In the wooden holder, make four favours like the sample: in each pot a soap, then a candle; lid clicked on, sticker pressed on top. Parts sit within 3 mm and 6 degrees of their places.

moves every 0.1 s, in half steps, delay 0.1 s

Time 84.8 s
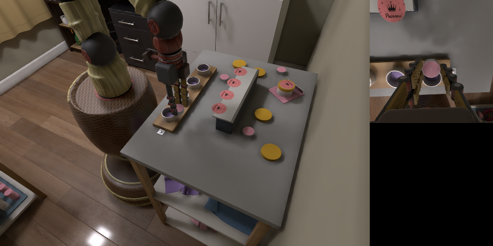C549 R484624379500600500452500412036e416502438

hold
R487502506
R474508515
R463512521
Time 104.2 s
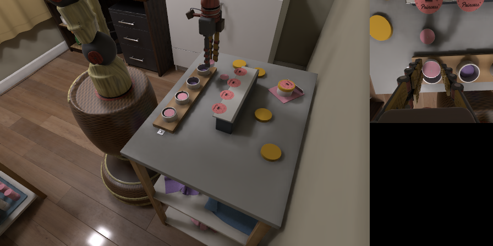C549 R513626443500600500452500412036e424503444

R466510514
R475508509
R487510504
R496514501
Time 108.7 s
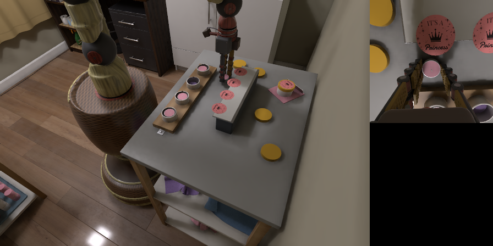C549 R530640436500600500452500412036e446509442

R498498498500500500496
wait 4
R497498496
hold
hold
hold
R498480498
R498456498
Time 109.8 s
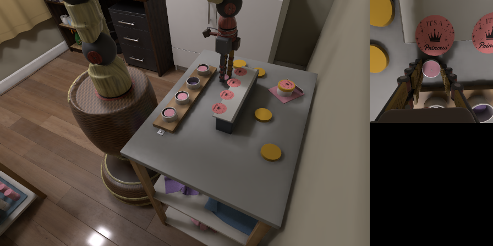C549 R530640436500600500452500412036e446509442

R500428498
R495412497
R477416484
R456432469
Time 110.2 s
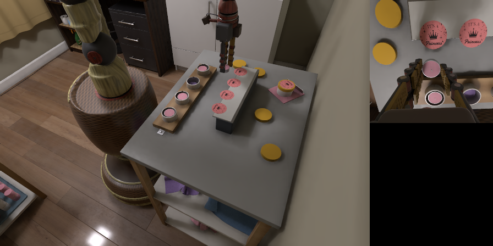C549 R528624435501600499452500412036e436504442

R435468455
R421498447
R421518447500500502500
R433518453
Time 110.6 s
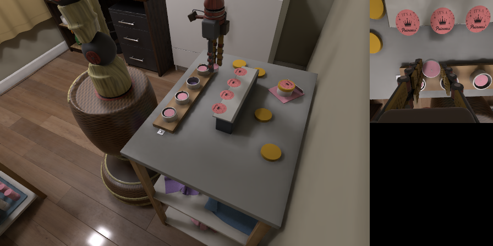C549 R515621426501600500452501412036e426502442

R451516466
R468510479
R484504489
hold
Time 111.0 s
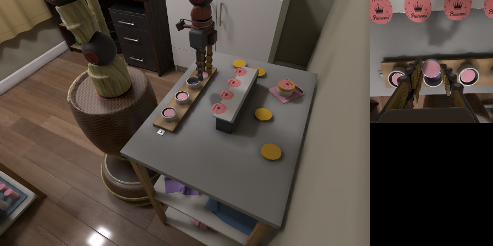C549 R506624420500600500452500412036e420502442

hold
hold
hold
R485502507
R472508513
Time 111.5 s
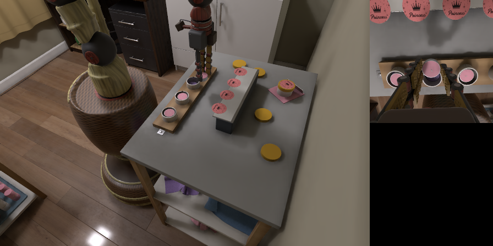C549 R505625420500600500452500412036e419502442

R463510519
R459510520
R464510517
R475508511
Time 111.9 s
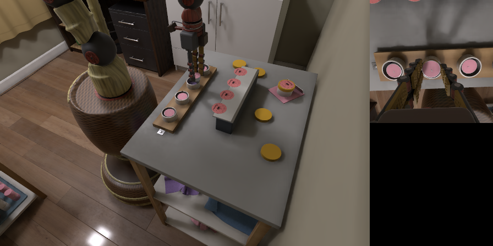C549 R498627424500600500452500412036e413502444

R487510504
R494514501
R498516500
R498514500
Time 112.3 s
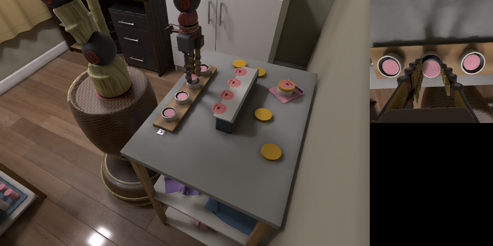C549 R496630425500600500452500412036e413502444

R498506498
R498500498500500500517
hold
hold
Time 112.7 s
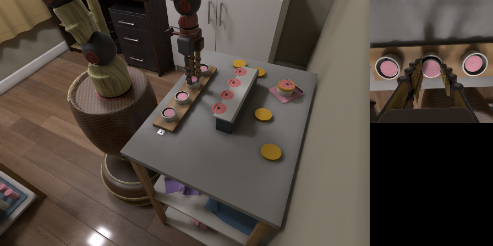C549 R496632425500600500452500412036e414502443

hold
hold
hold
hold
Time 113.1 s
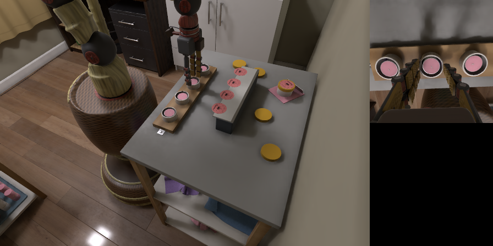C549 R497632425500600500452500412053e414502443

hold
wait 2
R503480504500500500521
R514462510
R541460525
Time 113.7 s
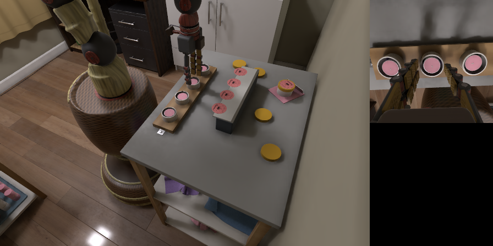C549 R498628426500600500452500412053e413502444

R564470539
R578480551
R583484554
R583484554502500498500
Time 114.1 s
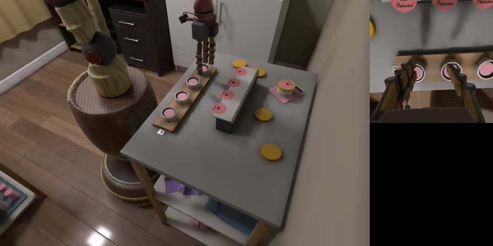C549 R513624436499600499452499412073e424502443

R583484552
R583486552
R583490554
R583500552
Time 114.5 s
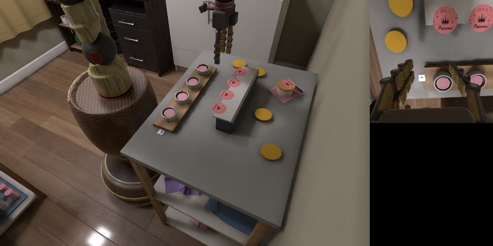C549 R531621447499600499452499412074e439505445

R580514551
R567532543
R553542533
R534536520
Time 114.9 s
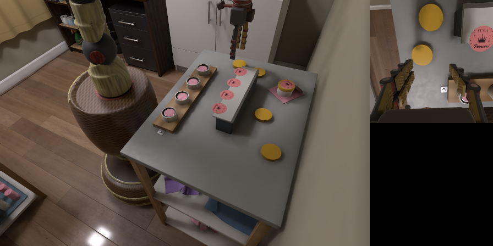C549 R546627457499600499452499412074e454511449

R521522513
R509508504
hold
hold
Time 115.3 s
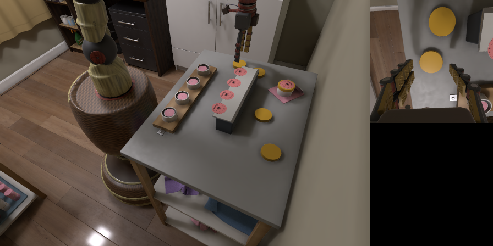C549 R550631459500600500452500412074e458513450

hold
hold
R498512498
R498526498
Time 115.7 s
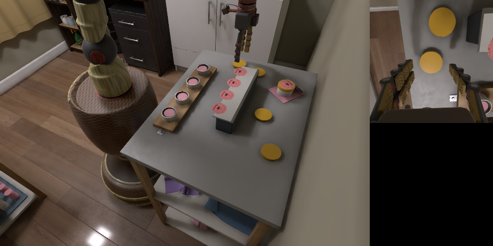C549 R550632459500600500452500412074e458513450

R498538498
R500538498500500500491
R498532498
R498522498
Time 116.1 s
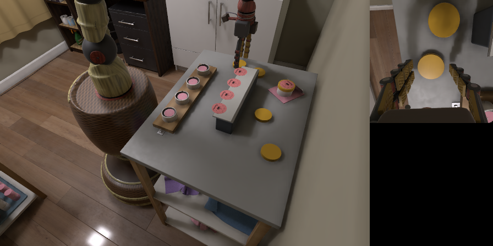C549 R550640459499600500452500412074e462515450

R496510499
hold
hold
R500496498500500500480
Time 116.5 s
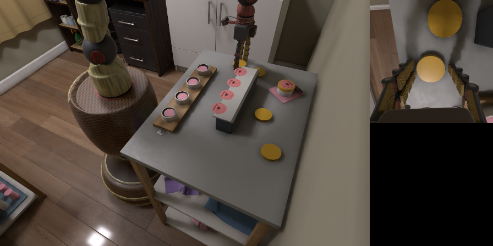C549 R550642459500600500452500412067e462516450

hold
hold
hold
hold
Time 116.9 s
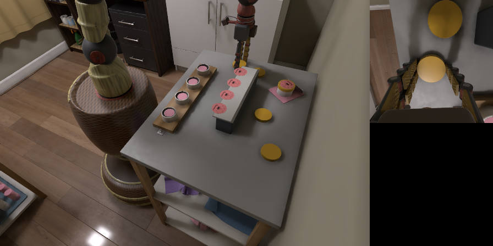C549 R550642459500600500452500412058e462516450

hold
R498496498502500500490
hold
hold
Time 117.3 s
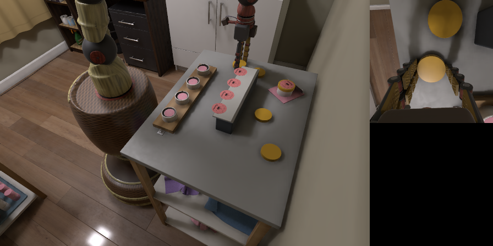C549 R550642459500600501452500412058e462516450

hold
hold
hold
hold
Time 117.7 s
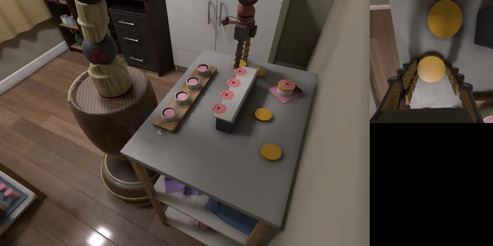C549 R550642459500600500452500412058e462516450

R498478498
R495454497
R484430491500496498500
R469422483500492500500
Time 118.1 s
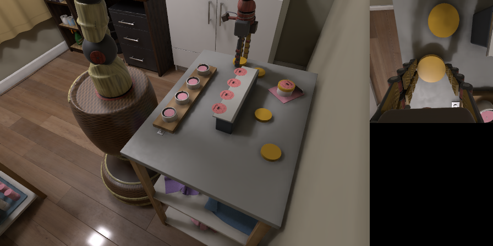C549 R549636458500600500452500412058e460514450

R451420474500486500500
R437432465498482500500
R421460457498478502500
R417488456500474502500
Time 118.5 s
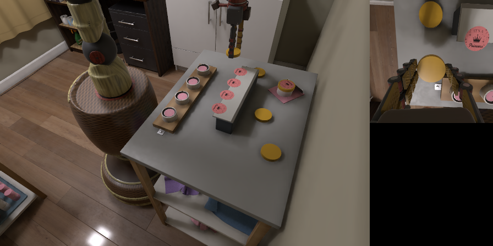C549 R536621452501600500464500407058e442506446

R421512457500476502500
R430522464498480502500
R448518473498486502500
R469510483498490500500
